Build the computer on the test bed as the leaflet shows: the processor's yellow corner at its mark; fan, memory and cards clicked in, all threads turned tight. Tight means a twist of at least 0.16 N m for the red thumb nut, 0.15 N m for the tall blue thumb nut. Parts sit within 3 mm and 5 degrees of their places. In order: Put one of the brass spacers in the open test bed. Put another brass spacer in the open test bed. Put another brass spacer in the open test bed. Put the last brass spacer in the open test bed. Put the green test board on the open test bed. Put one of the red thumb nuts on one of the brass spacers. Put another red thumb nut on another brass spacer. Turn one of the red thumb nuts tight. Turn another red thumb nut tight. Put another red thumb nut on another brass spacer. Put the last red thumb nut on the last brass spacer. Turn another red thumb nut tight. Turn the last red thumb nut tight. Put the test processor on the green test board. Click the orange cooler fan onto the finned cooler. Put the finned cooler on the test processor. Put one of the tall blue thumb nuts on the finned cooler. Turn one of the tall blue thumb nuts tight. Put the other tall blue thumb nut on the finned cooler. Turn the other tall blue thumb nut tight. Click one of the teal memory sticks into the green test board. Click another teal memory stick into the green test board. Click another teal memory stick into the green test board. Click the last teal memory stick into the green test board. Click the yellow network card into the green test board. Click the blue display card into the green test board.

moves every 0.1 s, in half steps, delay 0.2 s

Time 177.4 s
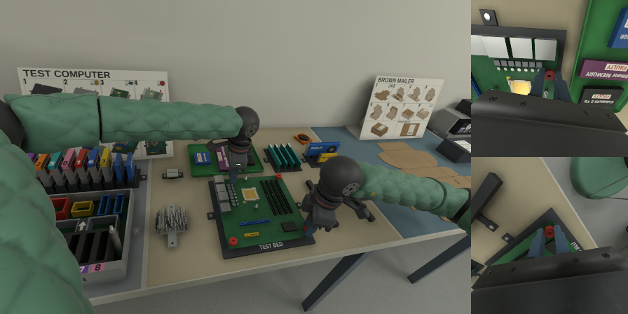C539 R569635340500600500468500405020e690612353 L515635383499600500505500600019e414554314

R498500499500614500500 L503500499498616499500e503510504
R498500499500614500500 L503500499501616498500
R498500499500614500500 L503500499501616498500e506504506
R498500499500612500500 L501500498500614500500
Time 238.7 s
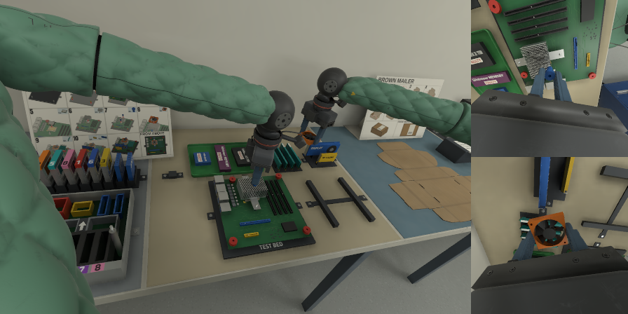C539 R585614426500600500556500417059e694560362 L530614361500600500485500401019e420523312

L503528490
L498514495
L499502497500500500500
hold
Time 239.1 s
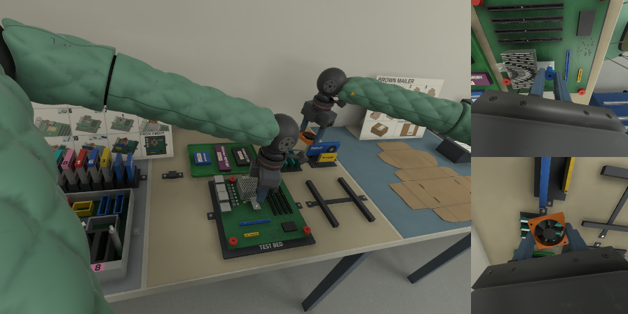C539 R585614426500600500556500417059e694560362 L533624356500600500497500400019e421527315

hold
hold
hold
hold
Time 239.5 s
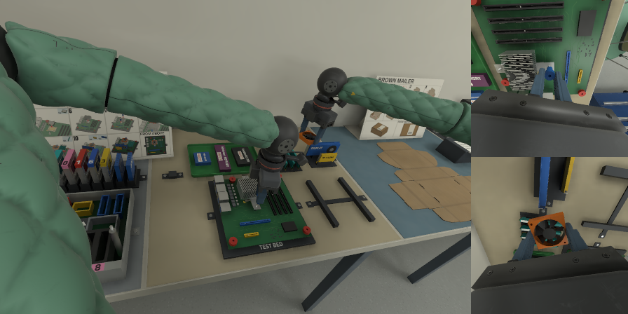C539 R585614426500600500556500417059e694560362 L534624356500600500497500400019e422527315

L498500499
L496504498
L497506496
L499506497
L499506497
L499506497e505506507
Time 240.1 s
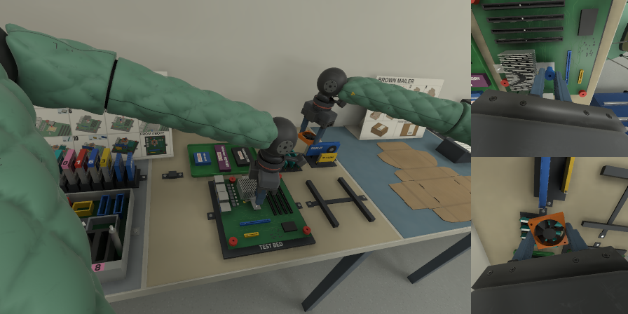C539 R585614426500600500556500417059e694560362 L533625356500600500497500400019e421528316

L499506497
L499506497
L498506499
L498502499
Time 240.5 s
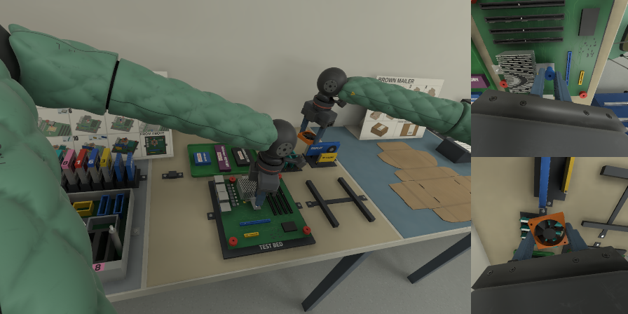C539 R585614426500600500556500417059e694559362 L533626356500600500497500400019e422528316

hold
hold
L500496500500546500500
L500496500500590500500e502516505
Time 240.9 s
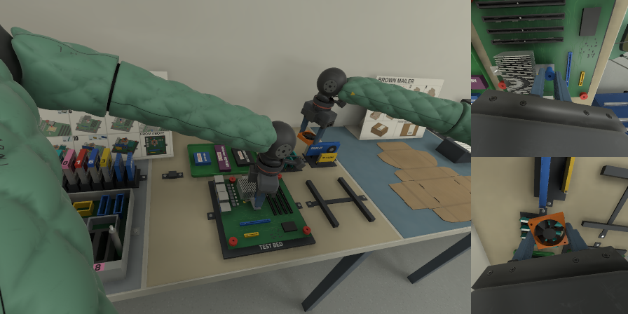C539 R585614426500600500556500417059e694560362 L533628356500600500497500400018e422528316

L500498500501612498500
L500498500501612498500e498518504
L501498498501614498500
L501498498501616498500e500516504
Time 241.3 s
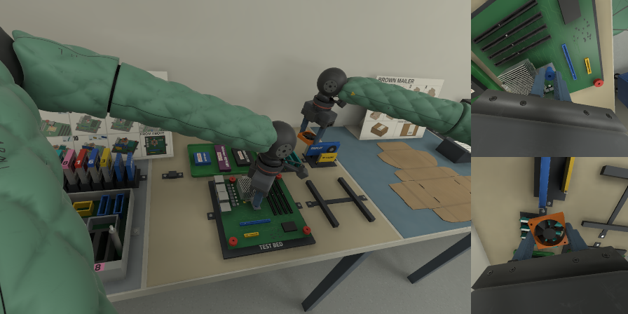C539 R585614426500600500556500417059e694560362 L533628356500600499449499414018e422530316

L501498498501614498500
L501498498500616500500e503514506
L499498497500612500500
L499498497500612500500e502514505
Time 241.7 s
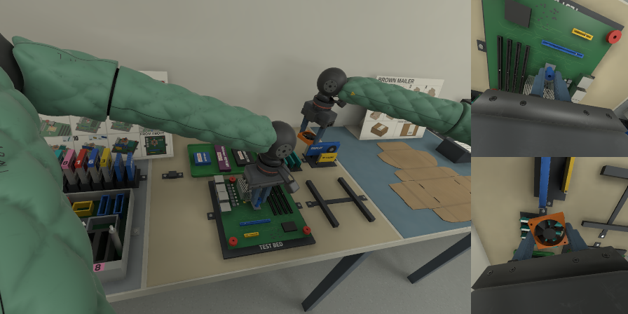C539 R585614426500600500556500417059e694560362 L533628356500600500403500478018e421532316

L499498497501614498500
L499498497501616498500e498516504
L499498497500614500500
L499498497500614500500e502514505
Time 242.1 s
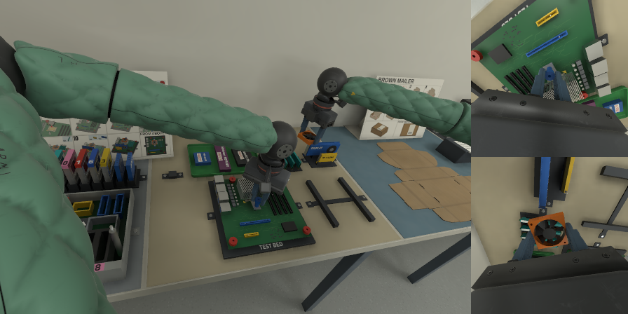C539 R585614426500600500556500417059e694560362 L534628356500600500417500555018e421534317

L499498497500612500500
L499498497500612500500e503510504
L498498499500614500500
L498498499500612500500e503510504
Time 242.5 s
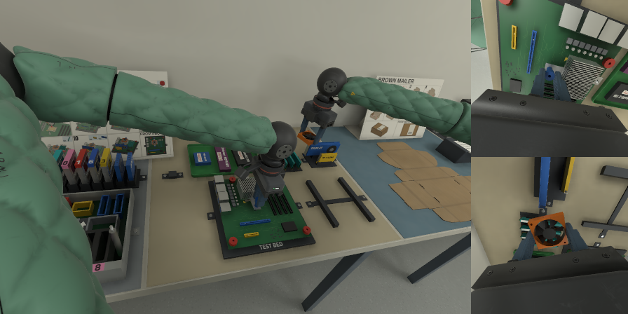C539 R585614426500600500556500417059e694559362 L534628356500600500482500598018e420535317

L498498499500614500500
L498498499500616500500e500514504
L498498499501614498500
L498498499501614498500e499512502
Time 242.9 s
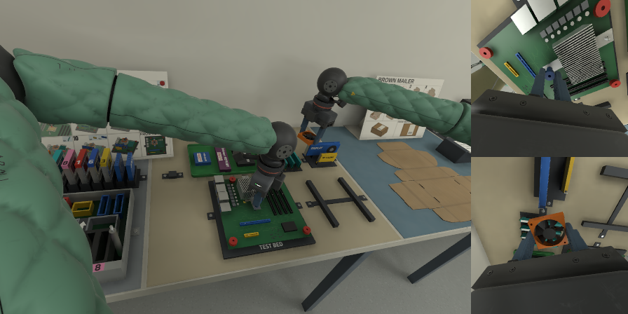C539 R585614426500600500556500417059e694560362 L534628356500600500559500581018e420536316

L498498499501614498500
L498498499500616500500e503508504
L498498499501614498500
L498498499501612498500e499512502
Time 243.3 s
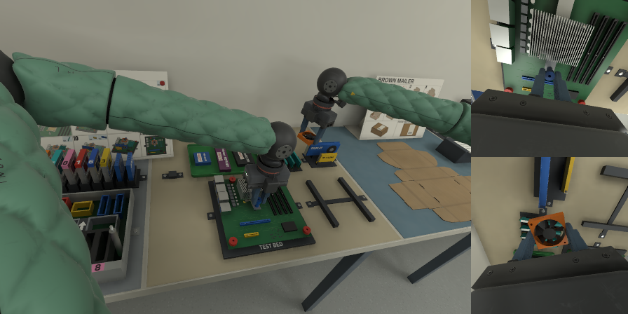C539 R585614426500600500556500417059e694560362 L533628356500600500599500513018e419537316

L498498499501614498500
L498498499500612500500e500514504
L500498500500594500500
L500498500501552498500
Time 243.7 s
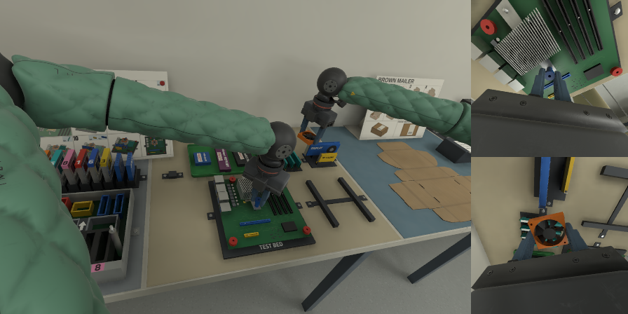C539 R585614426500600500556500417059e694560362 L533628356500600500578500437018e419538316

hold
hold
L498498499500454500510e507500504
L500498500500408500508
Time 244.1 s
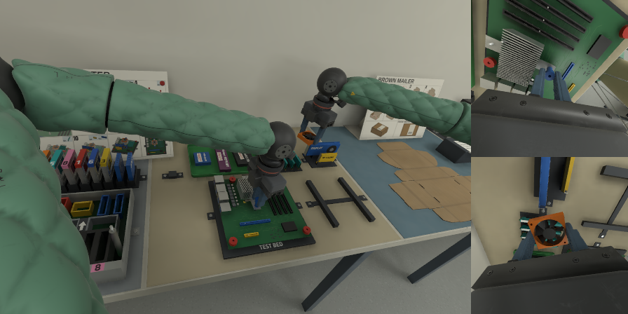C539 R585614426500600500556500417059e694559362 L533628356500600500544500410018e418540316

L500498500500384500500e503502504
L499498497500384500500
L497498496502384501500e504500505
L498500495502384501500
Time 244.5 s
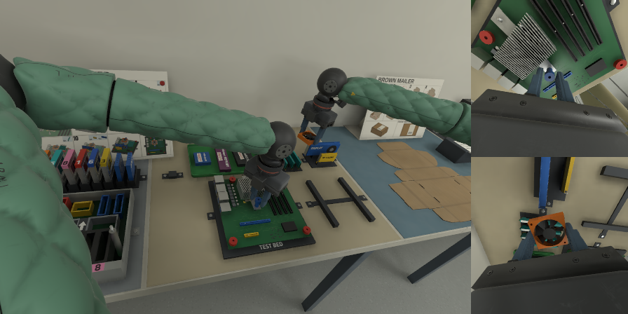C539 R585614426500600500556500417059e694560362 L534628356500600500582499443026e419539316

L499496497500386500500e509498505
L499498497500388500500
L501496498500388500500e504500505
L499498497500386500500
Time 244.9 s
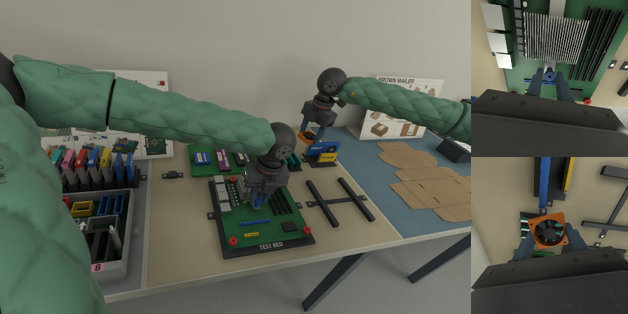C539 R585614426500600500556500417059e694560362 L533628356500600500598500522026e419538316

L499498497500384500500e504502505
L499500497500384500500
L499498497500386500500e504502505
L499498497500384500500
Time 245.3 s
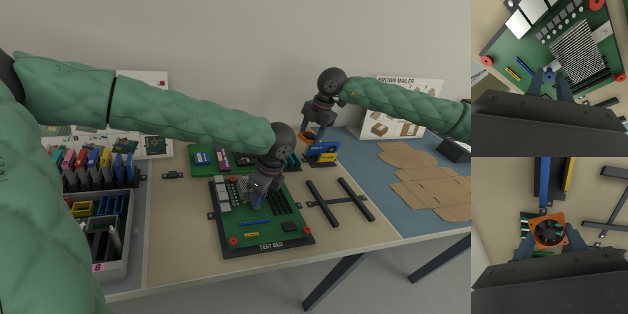C539 R585614426500600500556500417059e694560362 L533628356500600500551500586026e420537316

L499496497500384500500e504500505
L499498497500386500500
L498498499500386500500e509496505
L499498497500386500500
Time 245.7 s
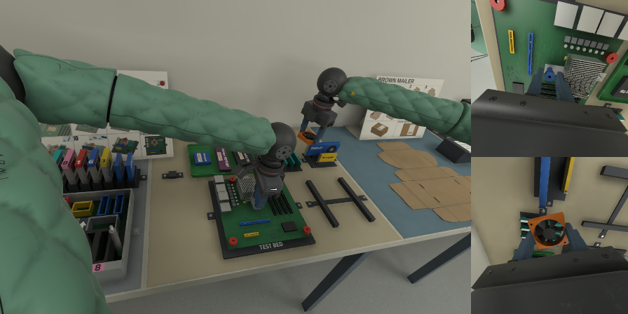C539 R585614426500600500556500417059e694559362 L534628356500600500472500596026e420536316

L499496497500386500500
L499496497500386500500e504502505
L498498499500388500500
L499496497500384500500e507494504
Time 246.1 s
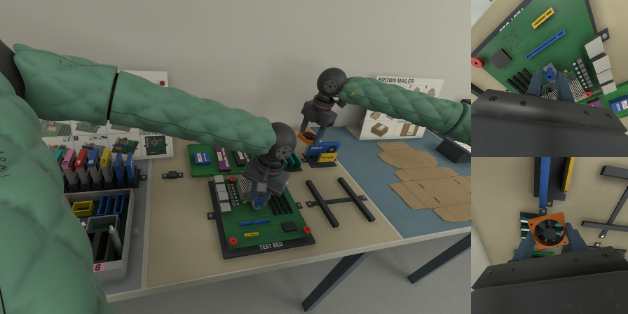C539 R585614426500600500556500417059e694560362 L534628356500600500411500545026e420534316

L499498497500388500500
L499496497500384500500
L499498497500386500500e504502505
L497498496500386500500
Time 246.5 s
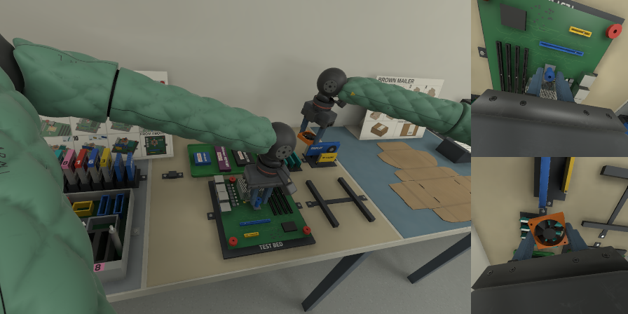C539 R585614426500600500556500417059e694560362 L534628356500600500406500466026e421532316

L499498497502386501500e506496506
L499498497500388500500
L501496498500406500489e506498506
L498498499500446500500
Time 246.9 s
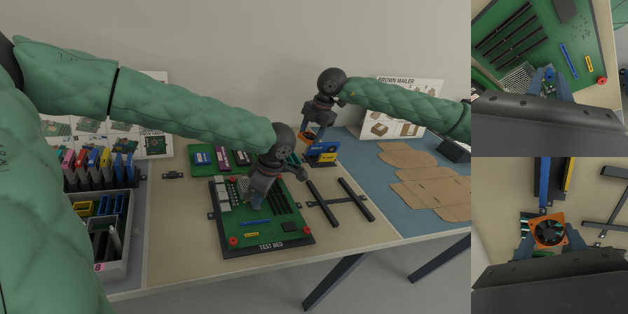C539 R585614426500600500556500417059e694560362 L533628356500600500460500408026e421531316

hold
hold
L498498499500522500500
L498498499500564500494e500514504
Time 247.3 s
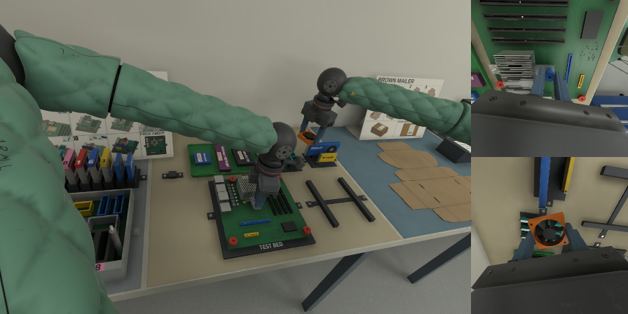C539 R585614426500600500556500417059e694560362 L534628356500600500502500400018e422529317

L498498499501598498500
L498498499501612498500e496518503
L498498499500618500500
L498498499502616501500e502512505
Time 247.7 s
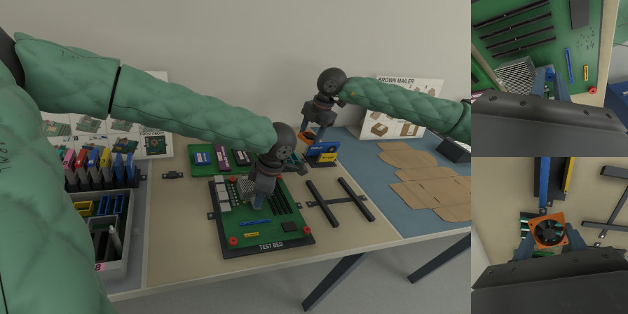C539 R585614426500600500556500417059e694560362 L534628356500600500465500406017e422531317

L498498499500616500500
L498498499500616500500e500514504
L498498499501616498500
L498498499501614498500e503512504
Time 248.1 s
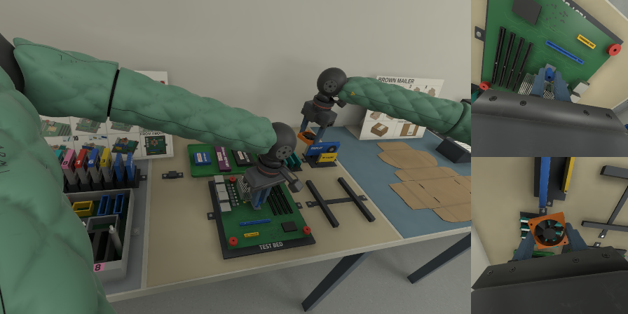C539 R585614426500600500556500417059e694560362 L534628356500600500408500462017e421532317

L500498500501618498500
L500498500502616501500
L500498500501614498500e498516504
L500498500501616498500
